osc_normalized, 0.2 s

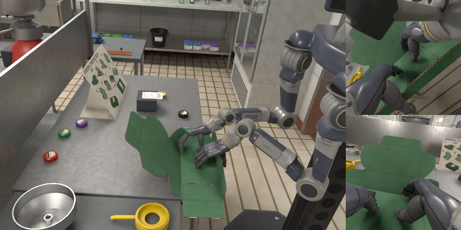R 500 -45 24, 24 50 -83, 97 -12 21, 46, tips 15 16 124, 21 78 125, 4 77 126, -12 79 122, -28 80 109. L 405 26 25, -5 -1 -100, -99 9 5, 96, tips 15 7 123, 21 -105 125, 4 -107 125, -13 -107 122, -28 -104 102. Base. Camera 588 966 840, 0 -85 -53, -100 -3 6

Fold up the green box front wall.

[-0.002, 0.000, 0.076, 0.000, 0.000, 0.000, -0.22, 0.000, 0.000, 0.000, 0.000, 0.000, 0.000, 0.000, 0.000, 0.000, 0.000, 0.000, 0.000, 0.000, 0.000, 0.000, -0.042, -0.003, -0.080, 0.000, 0.000, 0.000, -1.00, 0.000, 0.000, 0.000, 0.000, 0.000, 0.000, 0.000, 0.000, 0.000, 0.000, 0.000, 0.000, 0.000, 0.000, 0.000, 0.000, 0.000, 0.000]
